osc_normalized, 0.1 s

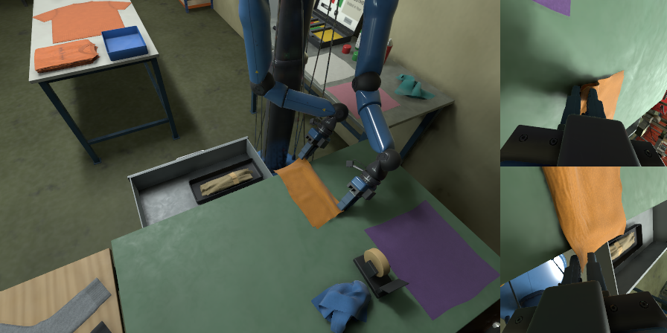R 304 -42 177, 21 -58 -78, 9 -79 61, 14. L 566 15 178, 21 -59 -78, 11 -78 61, 14. Base. Camera 955 -440 1007, -61 15 -78, 23 97 2

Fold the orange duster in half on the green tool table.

[-0.004, 0.018, 0.006, 0.043, 0.009, 0.000, 0.71, -0.004, 0.018, 0.007, 0.043, 0.009, 0.000, 0.70, 0.000, 0.000, 0.000]
